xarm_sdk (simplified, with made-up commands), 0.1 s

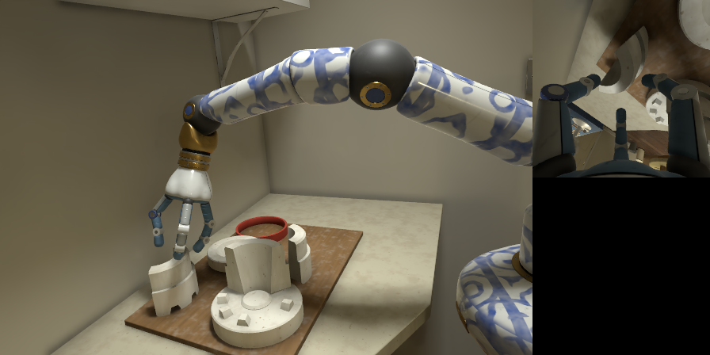R 719 37 127, 23 30 -93, -97 10 -21, 67, tips 0 -41 147, 36 21 147, -36 21 147. Base. Camera 385 602 420, 25 -93 -27, -97 -22 -11
arm.set_servo_cartesian([719.2, 37.3, 127.0, -167.3, 18.2, -92.1])
arm.set_gripper_position(399)
arm.move_thumb(0.0, -41.4, 146.6)
arm.move_index(35.6, 20.7, 146.8)
arm.move_middle(-36.1, 20.6, 146.8)
base.move(0.0, 0.0, 0.0)

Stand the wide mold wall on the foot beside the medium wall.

arm.set_servo_cartesian([719.6, 37.6, 100.7, -167.2, 18.1, -92.1])
arm.set_gripper_position(401)
arm.move_thumb(0.0, -41.5, 146.6)
arm.move_index(35.5, 20.8, 146.8)
arm.move_middle(-35.9, 20.6, 146.7)
base.move(-0.2, 0.0, 0.0)
